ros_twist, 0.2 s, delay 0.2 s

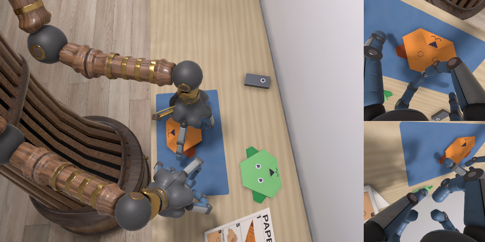R 554 -310 109, 44 47 -76, 53 55 64, 15, tips 0 0 179, 34 0 132, 0 34 132, -34 0 132. L 560 -93 55, 1 0 -100, -93 36 -1, 11, tips 0 16 163, 121 0 175, 0 -15 163, -121 0 175. Base. Camera 579 -626 1077, -5 47 -88, 100 -2 -6

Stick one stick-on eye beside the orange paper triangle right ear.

right_twist: {linear: {x: 0.000, y: 0.000, z: 0.000}, angular: {x: 0.00, y: 0.00, z: 0.00}}
right_gripper: {position: 0.015}
right_thumb: {thumb_x: 0.000, thumb_y: 0.000, thumb_z: 0.000}
right_index: {index_x: 0.000, index_y: 0.000, index_z: 0.000}
right_middle: {middle_x: 0.000, middle_y: 0.000, middle_z: 0.000}
right_ring: {ring_x: 0.000, ring_y: 0.000, ring_z: 0.000}
left_twist: {linear: {x: -0.038, y: -0.028, z: -0.003}, angular: {x: -0.01, y: 0.02, z: -0.03}}
left_gripper: {position: 0.000}
left_thumb: {thumb_x: 0.000, thumb_y: 0.000, thumb_z: 0.000}
left_index: {index_x: 0.000, index_y: 0.000, index_z: 0.000}
left_middle: {middle_x: 0.000, middle_y: 0.000, middle_z: 0.000}
left_ring: {ring_x: 0.000, ring_y: 0.000, ring_z: 0.000}
cmd_vel: {linear: {x: 0.000, y: 0.000}, angular: {z: 0.00}}
